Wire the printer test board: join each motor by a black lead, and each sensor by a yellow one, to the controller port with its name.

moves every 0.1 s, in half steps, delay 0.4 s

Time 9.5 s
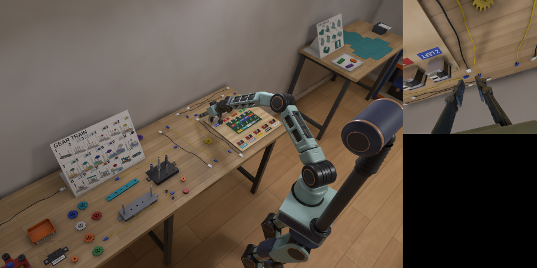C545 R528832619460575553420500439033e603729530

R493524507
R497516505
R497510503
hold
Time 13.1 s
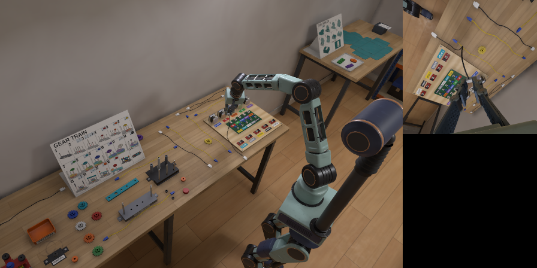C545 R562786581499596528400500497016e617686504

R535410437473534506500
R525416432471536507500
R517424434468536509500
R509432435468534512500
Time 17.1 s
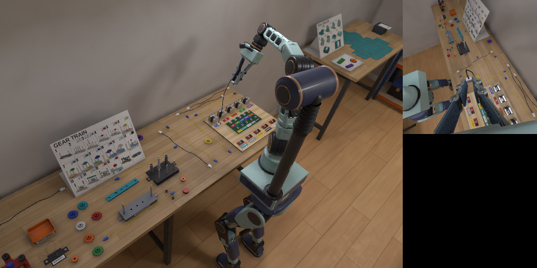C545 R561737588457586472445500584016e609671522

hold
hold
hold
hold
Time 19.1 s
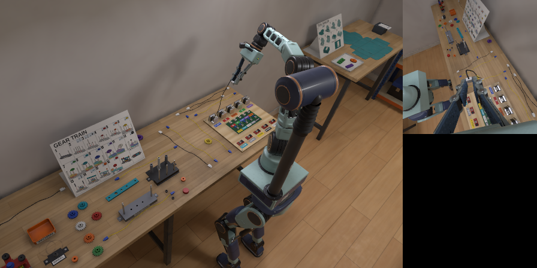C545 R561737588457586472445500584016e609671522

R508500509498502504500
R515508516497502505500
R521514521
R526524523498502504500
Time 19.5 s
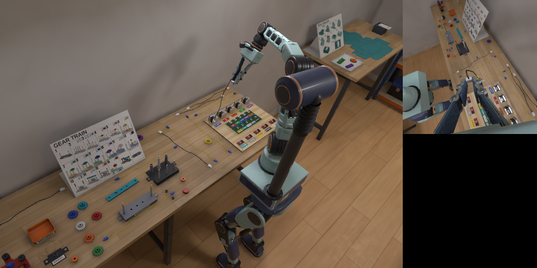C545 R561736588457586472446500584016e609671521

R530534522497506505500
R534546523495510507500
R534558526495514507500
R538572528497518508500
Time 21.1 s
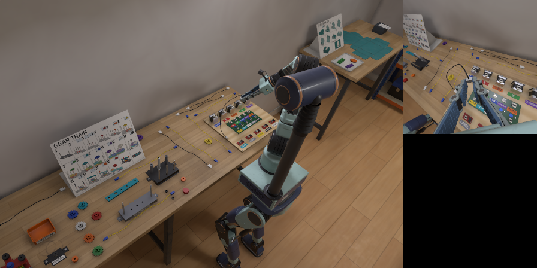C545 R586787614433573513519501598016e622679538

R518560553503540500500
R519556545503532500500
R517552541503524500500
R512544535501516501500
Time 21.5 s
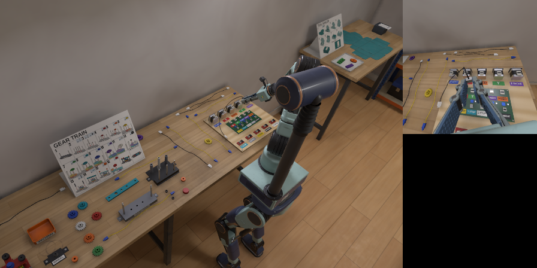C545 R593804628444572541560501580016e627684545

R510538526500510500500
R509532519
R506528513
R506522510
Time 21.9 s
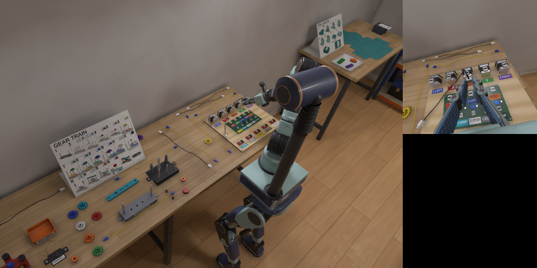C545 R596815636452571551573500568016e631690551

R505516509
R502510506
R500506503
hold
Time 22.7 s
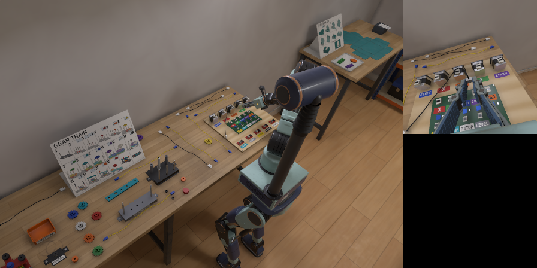C545 R599824640454572552575500566016e634698559

R516510488
R528522478499502499500e521506497
R521528481
R507528493
R500528500
R500526500
R500516500
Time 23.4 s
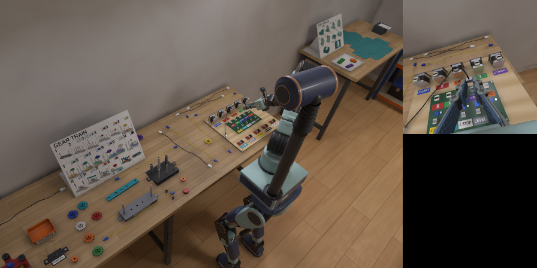C545 R603827637455572552576500566016e637700559

R500508500
R500504500
R500506500
R500506500
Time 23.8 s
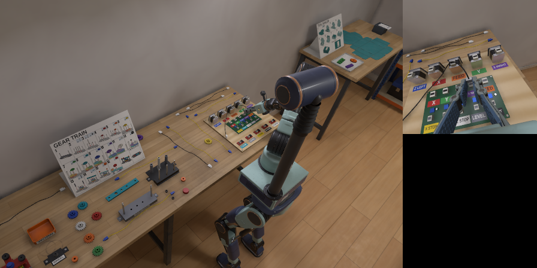C545 R603832637454572552575500566016e638703561

R500506500
R500506500
R500508500
R500508500
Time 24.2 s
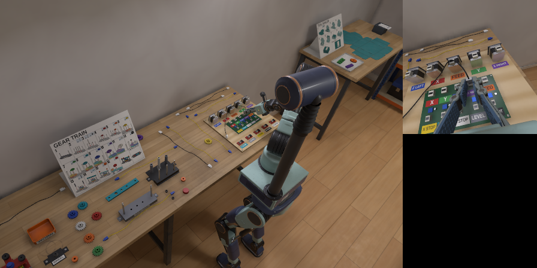C545 R603834637455572552575500566016e638704562

R501508499
R503508500
R501510501
R500510500
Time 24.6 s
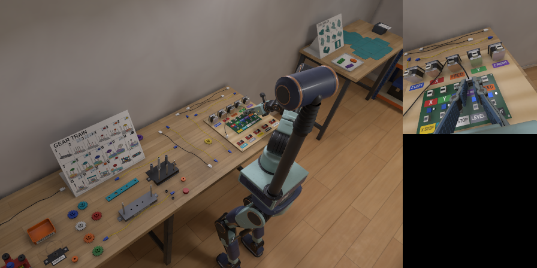C545 R603835637454572552575500566016e638705563

R500514500
hold
hold
hold
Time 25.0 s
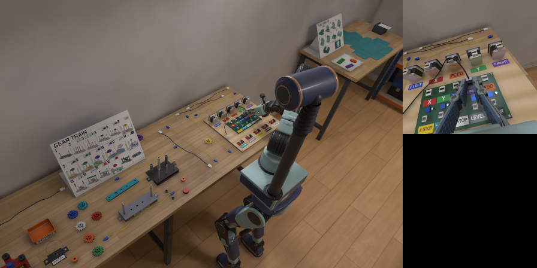C545 R603836637454572552575500566016e639706563

R500514500
hold
hold
hold
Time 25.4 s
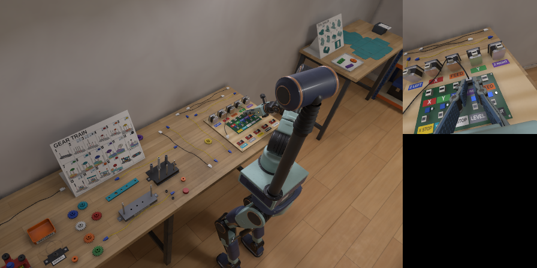C545 R603836637454571553575500566016e639707564

hold
hold
hold
hold
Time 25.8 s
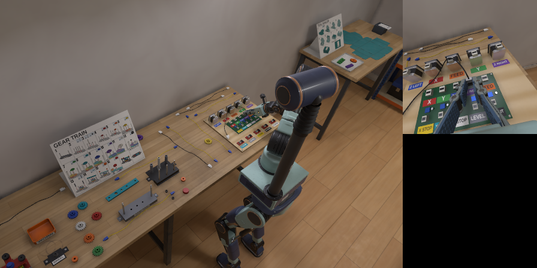C545 R603836637454571553575500566016e639707564

R499502501
R497494500
R497492500497500497500
R499496501
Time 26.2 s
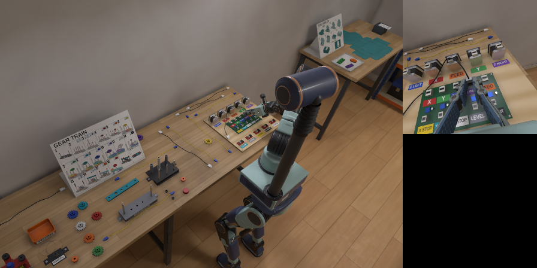C545 R603836637454571553575500566016e639707564

R500504500
R500508500
R500508500
R500510500
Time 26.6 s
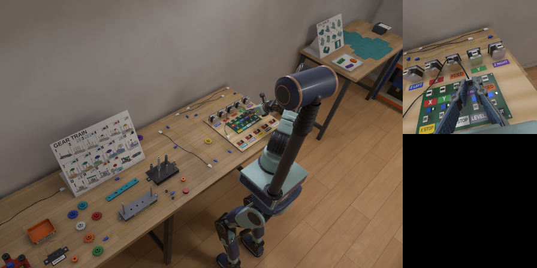C545 R602835637455573552575500566016e638705563

R500512500e508510503
R500512500500500500500
R500512500
hold
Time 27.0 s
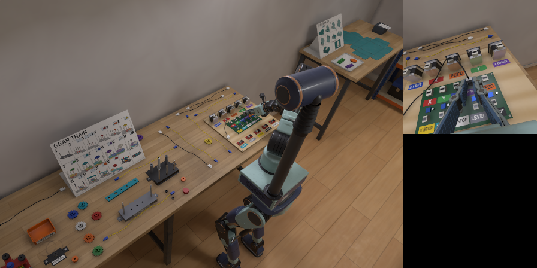C545 R602837637455573552575500566016e638706563

hold
R500514500
R500520500
R500524500
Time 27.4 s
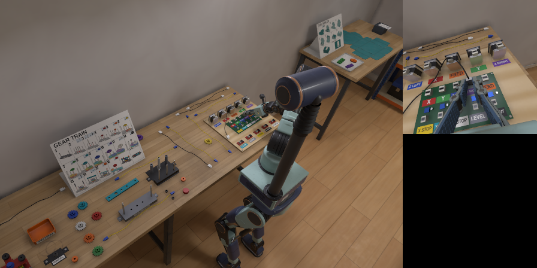C545 R603837637454572552575500566016e639707564

R501524499
hold
R501522499
R500514500
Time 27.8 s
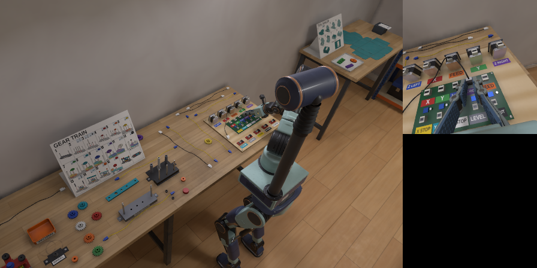C545 R603838637454571553575500566016e639708564

R500506500
R500500500
R500496500
R500494500
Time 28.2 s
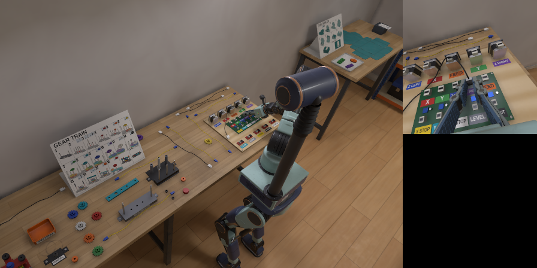C545 R603838637453571553575500566016e640708565

hold
hold
R500498500501500501510
R500500500
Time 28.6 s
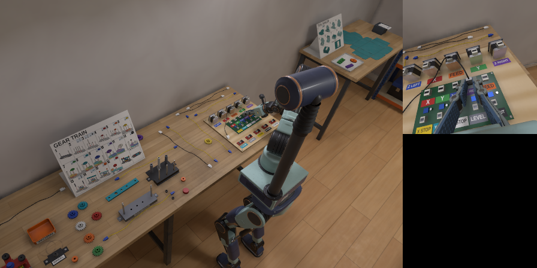C545 R602838637455573552575500566016e638707564

hold
R501502499500502500500
R506498495
R511494488
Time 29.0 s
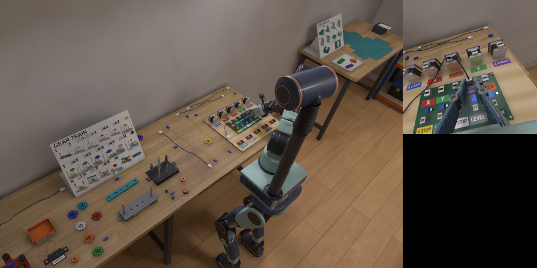C545 R602838637455572552575500566023e638707564

R520486480
R526478472500498500506
R529462466e515464463
R530444465e510450451
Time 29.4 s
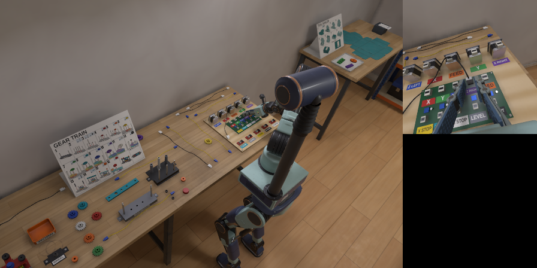C545 R603838636455572552576500565026e638707564

R532428464e496438442
R529424466e486438440
R521436473e486452448
R514458482e488468465
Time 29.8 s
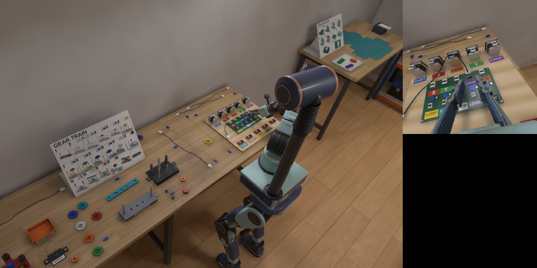C545 R609831630455572552576500565032e640701558

R507482493e494486484
Re499496496
hold
R499500501
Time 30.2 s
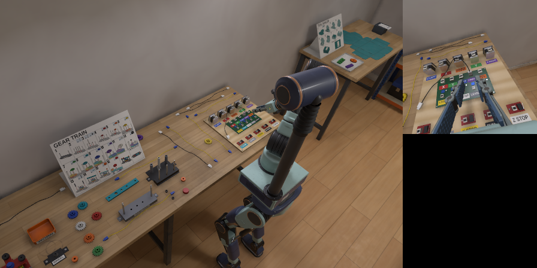C545 R614815623455572553576500565032e638688545

R497500500499500499500
R496500496496500496500
R493500493491502492500
R485500486480502483500
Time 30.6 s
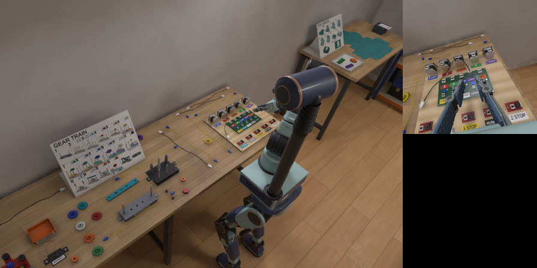C545 R615815623455572552576500565032e638687544

R479500479472502477500
R475498474468504473500
R475498474466504471500
R473498476465504470500e398490500
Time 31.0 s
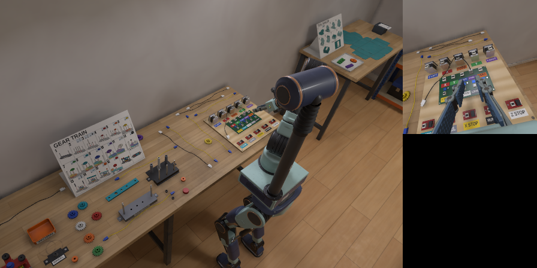C545 R613815621460579546576501565032e632684543

R469498471461506468500e405500504
R468498467458508465500e410510513
R460498464454510463500e407524524
R448498460450512462500
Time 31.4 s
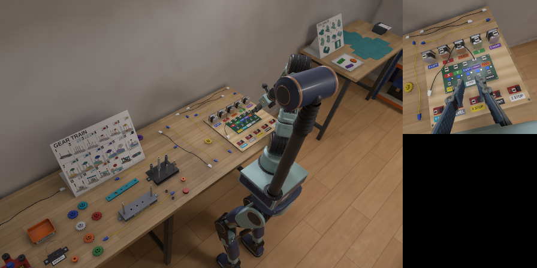C545 R608814617476592529578501563032e616681542

R433500461447518462500
R420502464447522464500
R408508472446526470500
R401512479446530476500
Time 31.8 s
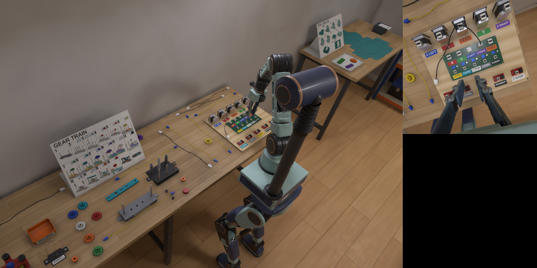C545 R600813611500600499582501558032e597683545

R400522487451532482500
R408530493458532486500
R431538495468526491500
R452546494476520497500
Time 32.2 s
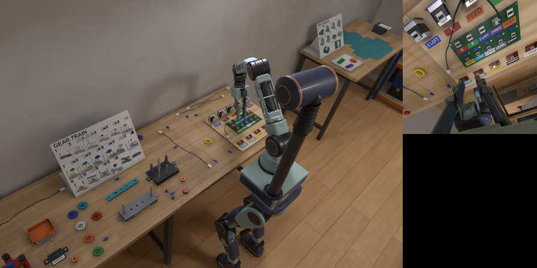C545 R582813605520590460590499543032e578699557

R472546493487512501500
R489542491494506502500
R498530491
R499522496
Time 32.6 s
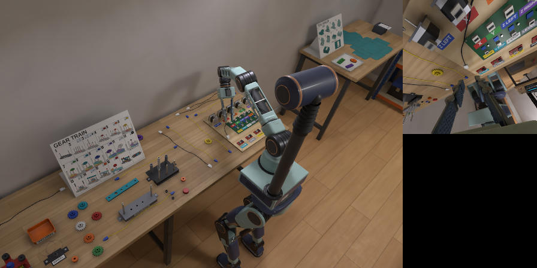C545 R565820604518573434597498524032e571727572

R499510499
R500504500
hold
hold
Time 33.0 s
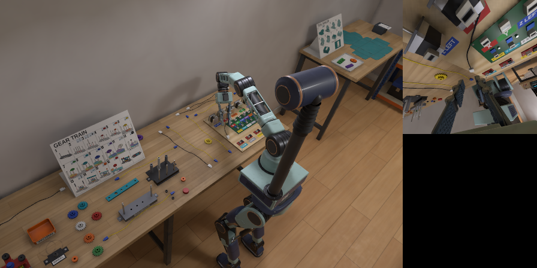C545 R563828602514570430598500520032e571738575

hold
R503506492500498500500
R507516483500496500500
R513528472500492500500
R516538467501490501500
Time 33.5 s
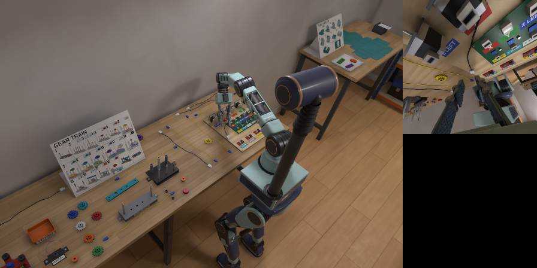C545 R563828602514570430598500520032e571738575

R516540467501492501500
R513536472501494499500
R510528481
R505522488
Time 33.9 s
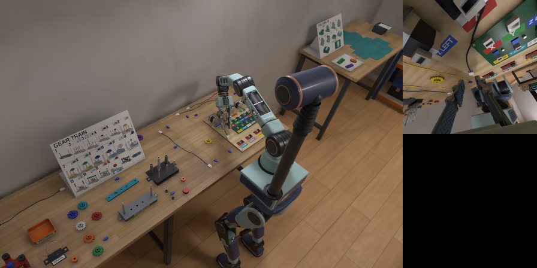C545 R565834597517571431597500525032e569736574

R505514493
R502508496
R501506499
hold
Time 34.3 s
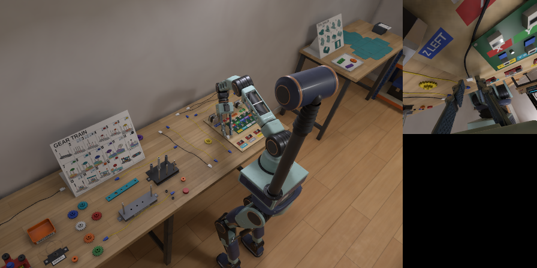C545 R567840592520571432596500527032e567735573

hold
R500506497499500501468
hold
hold
hold
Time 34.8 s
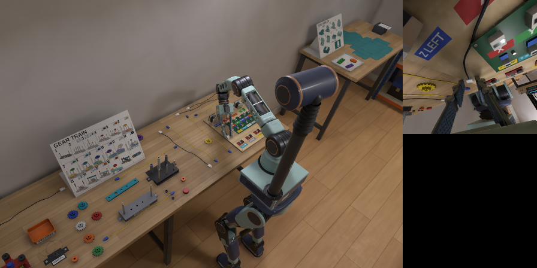C545 R567841592520571432596499528032e567735573

hold
hold
hold
hold
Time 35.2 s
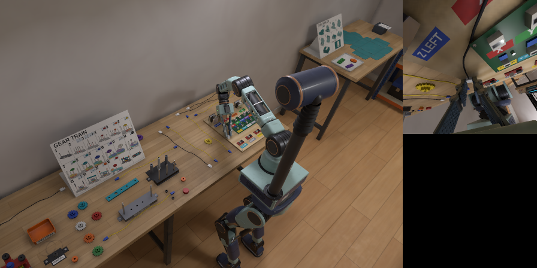C545 R568841592520570432596499528017e567736573

R500496500
R501484501501500501500
R508466509503498500500
R512452516507498502500
R519442531518494505500
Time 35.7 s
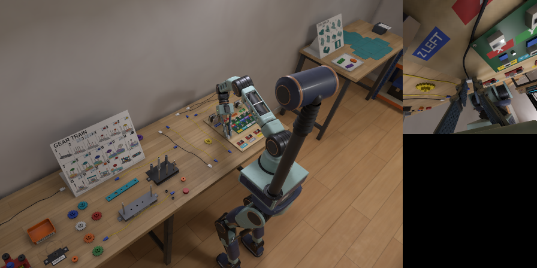C545 R568841592520570432596500528016e567736573

R528434547529492509500
R541438568543488515500
R553448587551484519500
R559460600557482525500e548408457
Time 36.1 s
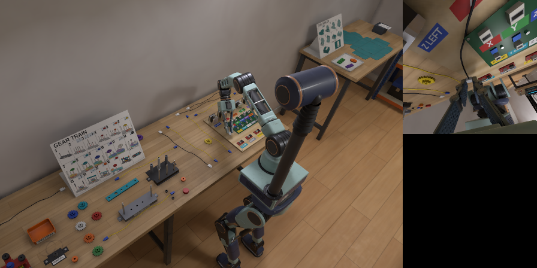C545 R570832596520575437595500530016e569725570

R563470607558482526500
R566474610558482529500
R563474613558482532500
R564476614558484534500
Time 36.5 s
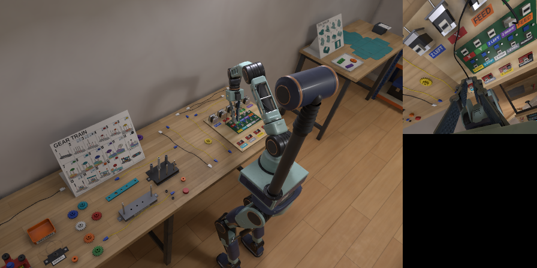C545 R580821610514593465592500538016e575708563

R563476613556484536500
R562476606553484536500e634498506
R555476598548484535500e643518510
R550482592543486534500e649538514
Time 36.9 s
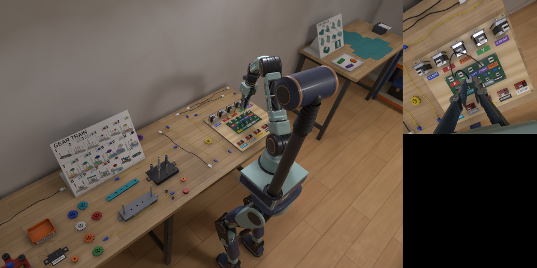C545 R596815636492599512585500552016e596693557

R547490586539488532500e647558514
R534502571531490526500e621568515
R520516552522494518500e586564515
R502532533513498512500e551554519
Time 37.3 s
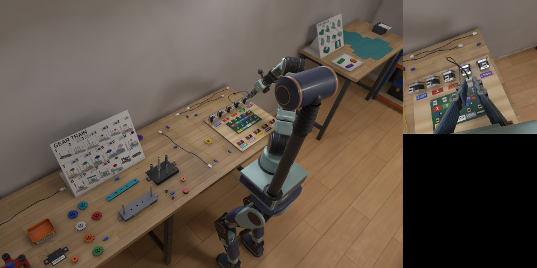C545 R609811657467585542578500562016e625696559

R492542518e526546520
R489544512e513538518
R492538509
R494528505
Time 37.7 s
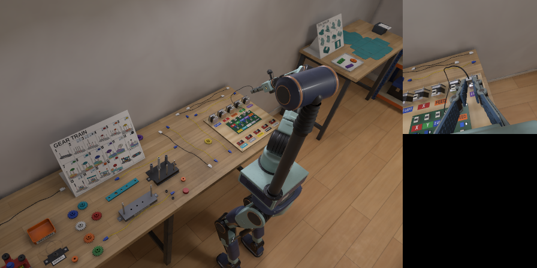C545 R614813668455572552575499566016e642706562

R494518502
R497508503
hold
hold
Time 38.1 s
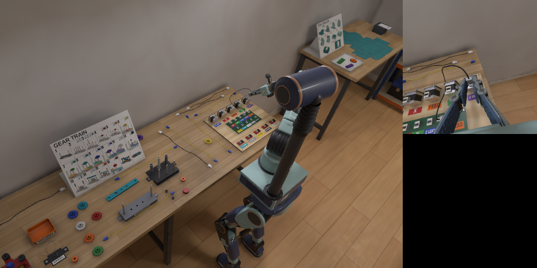C545 R612822670453571553575500566016e645714566

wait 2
R499510501499500499500
R496520501495498497500
R496520501
R499514501
